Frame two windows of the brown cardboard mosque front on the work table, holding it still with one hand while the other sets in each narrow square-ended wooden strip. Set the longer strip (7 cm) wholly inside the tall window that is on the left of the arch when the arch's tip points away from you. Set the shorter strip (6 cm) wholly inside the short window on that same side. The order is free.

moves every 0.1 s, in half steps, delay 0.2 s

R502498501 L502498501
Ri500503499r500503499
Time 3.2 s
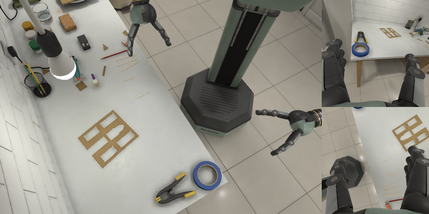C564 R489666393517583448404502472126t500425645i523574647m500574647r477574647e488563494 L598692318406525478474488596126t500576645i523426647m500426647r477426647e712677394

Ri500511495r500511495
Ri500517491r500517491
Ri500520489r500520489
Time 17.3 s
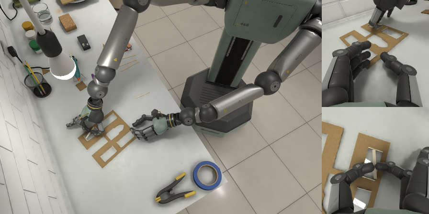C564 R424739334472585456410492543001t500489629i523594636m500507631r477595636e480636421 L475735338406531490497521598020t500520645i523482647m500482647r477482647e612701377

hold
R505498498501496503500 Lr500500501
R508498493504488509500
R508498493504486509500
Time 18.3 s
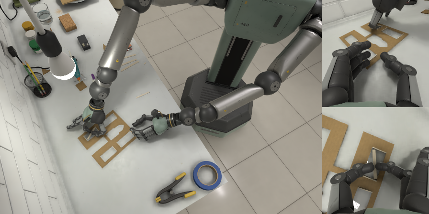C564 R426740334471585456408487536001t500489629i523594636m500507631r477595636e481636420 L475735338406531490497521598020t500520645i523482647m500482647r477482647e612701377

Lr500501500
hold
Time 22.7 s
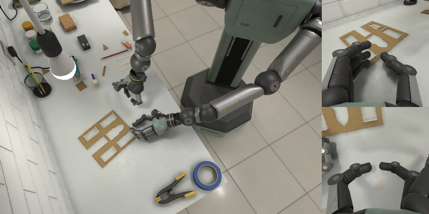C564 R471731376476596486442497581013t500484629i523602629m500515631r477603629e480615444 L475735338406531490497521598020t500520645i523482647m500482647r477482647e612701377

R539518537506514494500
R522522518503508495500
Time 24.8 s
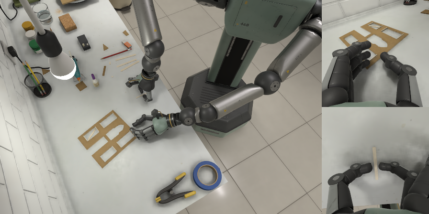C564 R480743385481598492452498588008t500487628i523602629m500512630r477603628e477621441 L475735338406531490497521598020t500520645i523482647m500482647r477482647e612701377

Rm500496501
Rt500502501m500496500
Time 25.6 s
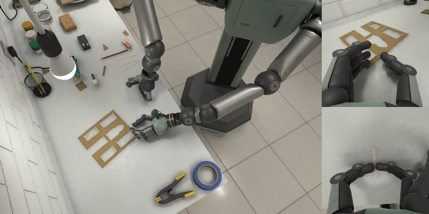C564 R480743385480598493452497588001t500489628i523600631m500508630r477602630e477621441 L475735338406531490497521598020t500520645i523482647m500482647r477482647e612701377

R500492500i500499501
R500484500t500501500
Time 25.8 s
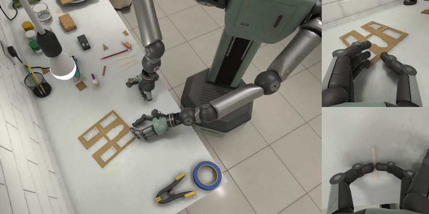C564 R480743385480598493452496588001t500488628i523597634m500507630r477601631e478620441 L475735338406531490497521598020t500520645i523482647m500482647r477482647e612701377

R502478501r500496503
R502482501t500501500
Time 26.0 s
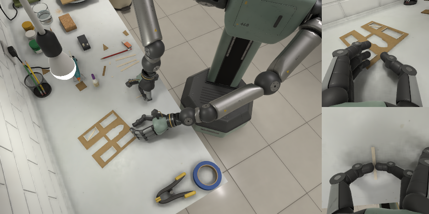C564 R480741385480598493452497588001t500488628i523597634m500507630r477597634e478620442 L475735338406531490497521598020t500520645i523482647m500482647r477482647e612701377

R502490501m500499499
hold
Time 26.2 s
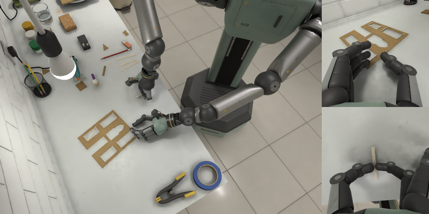C564 R480739385480598493452497588001t500488628i523598633m500507630r477596635e478619442 L475735338406531490497521598020t500520645i523482647m500482647r477482647e612701377

hold
R492482494500496500500t500501500
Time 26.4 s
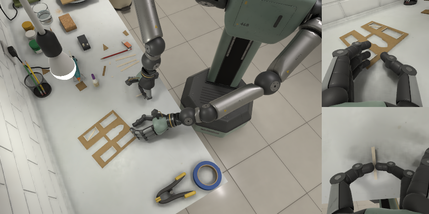C564 R480739385480598493452497588001t500488628i523598633m500507630r477595635e478618443 L475735338406531490497521598020t500520645i523482647m500482647r477482647e612701377

R483466484500490500500
R466464466500482500500
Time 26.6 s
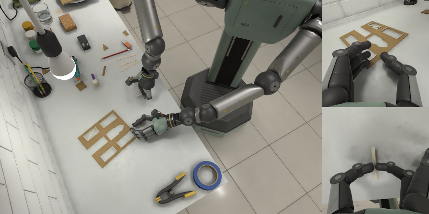C564 R479738384480598493451497587001t500488628i523598633m500507630r477595635e478618443 L475735338406531490497521598020t500520645i523482647m500482647r477482647e612701377

R447474450502474501500
R438484442501468503500 Lr500502499
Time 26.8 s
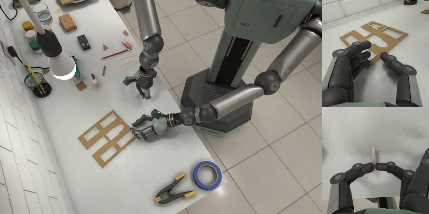C564 R477734383481598492448497585001t500488628i523598633m500507630r477595635e478617444 L475735338406531490497521598020t500520645i523482647m500482647r477482647e612701377

R436492441501468503500
R436496441502468501500
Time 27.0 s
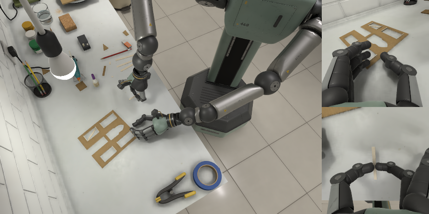C564 R471732376481598490439496579001t500488629i523598633m500507630r477595635e479616443 L475735338406531490497521598020t500520645i523482647m500482647r477482647e612701377

R437498440500466500500
R437500440499466502500
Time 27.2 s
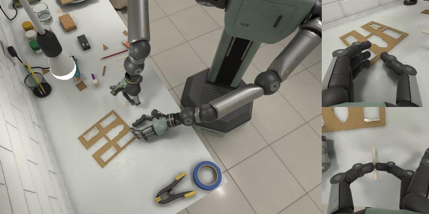C564 R463731370482598489429495571001t500489629i523598633m500507630r477595635e480616440 L475735338406531490497521598020t500520645i523482647m500482647r477482646e612701377

R436504441499468502500 Lr500502500
R442510447501470503500
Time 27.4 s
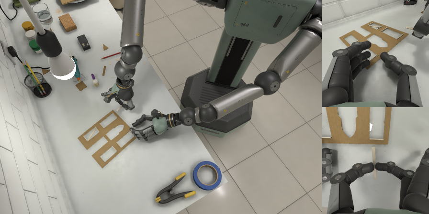C564 R455731361484598486419495558001t500489629i523599633m500507630r477595635e482619433 L475735338406531490497521598020t500520645i523482647m500482647r477482646e612701377

R448514452501474503500m500499500
R463520467499482502500
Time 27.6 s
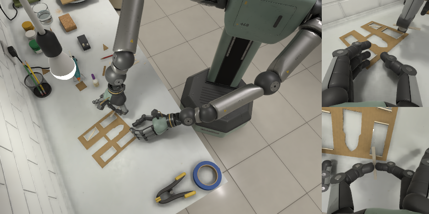C564 R448733355485598485413494548001t500489629i523599633m500507630r477595635e483622427 L475735338406531490497521598020t500520645i523482647m500482647r477482646e612701377

R480526483499488502500
R492526494
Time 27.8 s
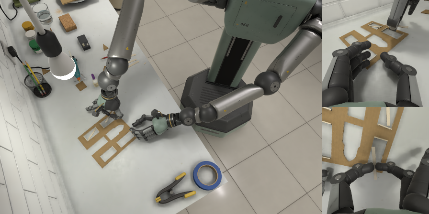C564 R444735350486598484409494541001t500489629i523599633m500507630r477595635e483625423 L475735338406531490497521598020t500520645i523482647m500482647r477482646e612701377

R498520499t500501499
R502510501
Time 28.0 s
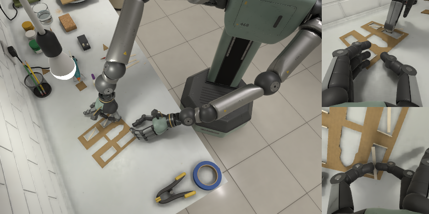C564 R442737350486598484408493539001t500489629i523599633m500507630r477595635e483626422 L475735338406531490497521598020t500520645i523482647m500482647r477482646e612701377

Lr500502501
Rm500498499
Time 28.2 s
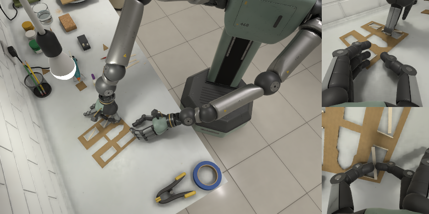C564 R442739350486598484408493539001t500489628i523599633m500507631r477595635e483628421 L475735338406531490497521598020t500520645i523482647m500482647r477482646e612701377

hold
Lr500502500
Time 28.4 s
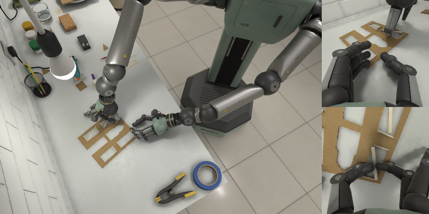C564 R442739350486598484408493539001t500489628i523599633m500507631r477595635e483628421 L475735338406531490497521598020t500520645i523482647m500482647r477482647e612701377

R501500503
R500504504
R501506503
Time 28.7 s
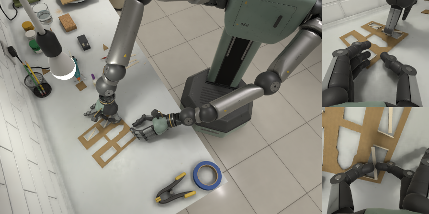C564 R442739350486598484408493539001t500489628i523599633m500507631r477595635e483628421 L475735338406531490497521598020t500520645i523482647m500482647r477482647e612701377

R502506501
hold
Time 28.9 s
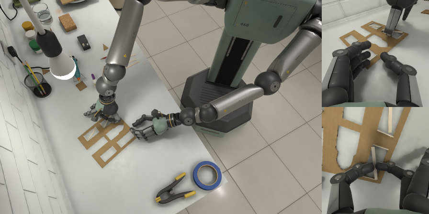C564 R442740350486598484408493539001t500489628i523599633m500507631r477595635e483629421 L475735338406531490497521598020t500520645i523482647m500482647r477482647e612701377

hold
hold
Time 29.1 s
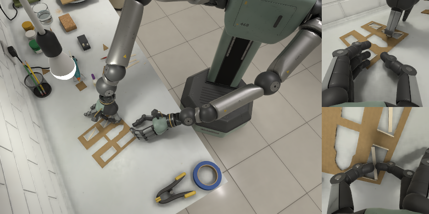C564 R442741350486598484408493539001t500489628i523599633m500507631r477595635e483629421 L475735338406531490497521598020t500520645i523482647m500482647r477482647e612701377

R501500503500504500500
R499502502499508502500
R500504500
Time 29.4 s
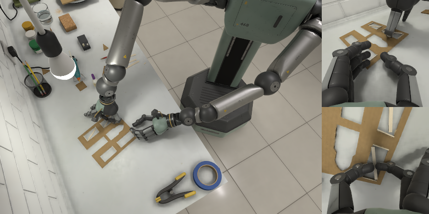C564 R442741350486598484408493540001t500489628i523599633m500507631r477595635e483629421 L475735338406531490497521598020t500520645i523482647m500482647r477482647e612701377

R502504501t500501500m500499499
Lr500501500
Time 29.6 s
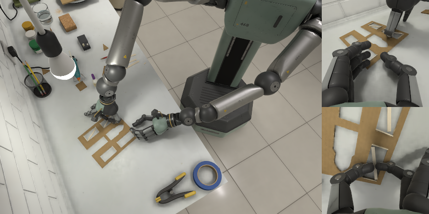C564 R442741350485597484410493542001t500489628i523599633m500507631r477595635e483629420 L475735338406531490497521598020t500520645i523482647m500482647r477482647e612701377

R502500501t500499500m500501500
hold
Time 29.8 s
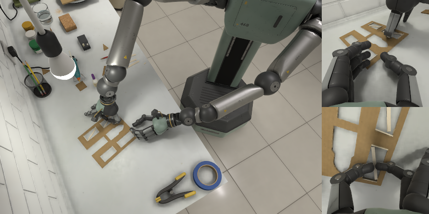C564 R442742350484597484410493543001t500489628i523599633m500507631r477595635e483629420 L475735338406531490497521598020t500520645i523482647m500482647r477482647e612701377

Rt500498500m500502500
hold
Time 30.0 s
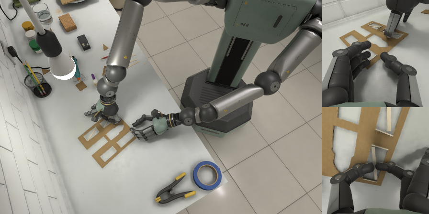C564 R442742350484597484410493543001t500489628i523599633m500508631r477595635e483630420 L475735338406531490497521598020t500520645i523482647m500482647r477482647e612701377

Rt500497500m500502500
hold
Rt500497501
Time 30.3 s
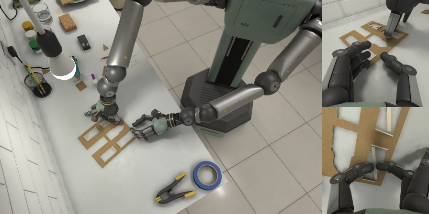C564 R442742350484597484410493543004t500488628i523599633m500509631r477595635e483630420 L475735338406531490497521598020t500520645i523482647m500482647r477482647e612701377

Rt500497501
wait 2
R502486501
R502472501t500498502 L504510500
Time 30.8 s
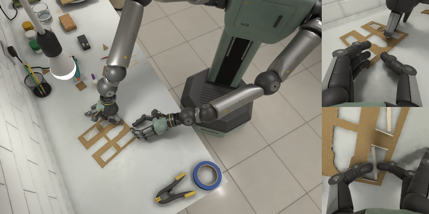C564 R442742350484597484410493543006t500486627i523599633m500510631r477595635e483630420 L475735338406531490497521598020t500520645i523482647m500482647r477482647e612701377

R505452503496502503500t500500501i500501499m500501500r500503498e497478523 L506494501r500501500e502492492
R508436506488504505500i500503498m500503500r500505496 L508476502e510492485
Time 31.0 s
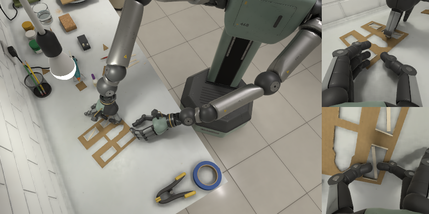C564 R442740350485597484410493542007t500485628i523599633m500510631r477595635e483629421 L475735338406531490497521598020t500520645i523482647m500482647r477482647e612701377

R513426514480506508500t500497500i500503497m500507500r500506496 L514456503r500501499e521496482
R518422521474506511500t500493500i500504497m500509500r500504496 L525446504t500502500i500498500m500498500r500498500
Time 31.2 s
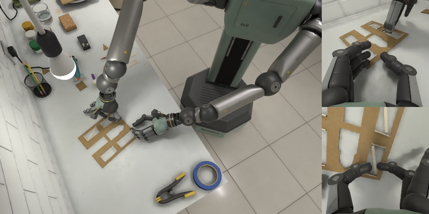C564 R443733350483596480411493544008t500485629i523599633m500511631r477598633e482624427 L476733337406533490497520598020t500520645i523482647m500482647r477482647e613701375

R522430523470506514500t500489501m500511500 L534446504t500505500i500495500m500495500r500494500
R522442523470508514500t500488501m500512500r500501499 L540452505t500508500i500491500m500491500r500491500
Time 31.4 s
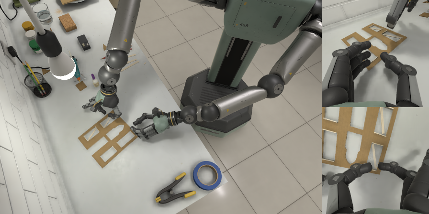C564 R444727352480594474412494546012t500484629i523600631m500514631r477601631e481621431 L477729338406533490497520598020t500520645i523482647m500482647r477483646e615701374

R521448520471508512500t500487501m500512500r500502498 L543456505t500511500i500489500m500489500r500489500
R519450519471508512500t500487503i500502498m500512503r500502498 L545456501t500512500i500488500m500488500r500488500
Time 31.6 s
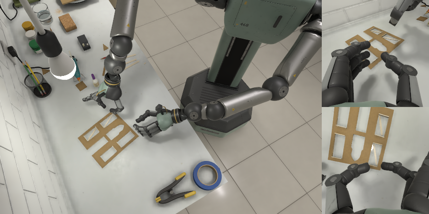C564 R446718355472588461414495550027t500477629i523601630m500522631r477598633e478616447 L482722338406533490497520598027t500523645i523478647m500478647r477478647e622703370

R519452519471508512500t500487508m500512508r500504496 L546456502t500513500i500488500m500488500r500487500
R517456518474506511500t500487512m500510511r500504496 L546456504t500513500i500488500m500488500r500487500
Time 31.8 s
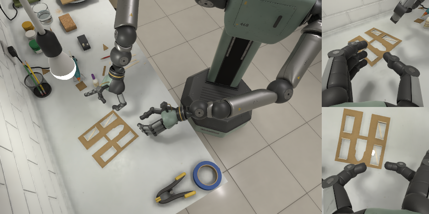C564 R448714356469584455415497552038t500472630i523601631m500527631r477599633e477616452 L486719338406533490497520598037t500528645i523473647m500473647r477474646e624704369

R515466515480504508500t500490512m500511512r500504496 L539462503t500512500i500489500m500489500r500489500e530498482
R511476508487504507500 L531472501e524494485
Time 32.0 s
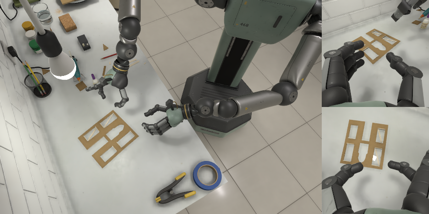C564 R450707358463575445417499555056t500462636i523601631m500536638r477598633e475618464 L492713338406533490497520598054t500536645i523465647m500465647r477465647e631706366

R505488503 L518484500r500496500
Rt500499501m500500501
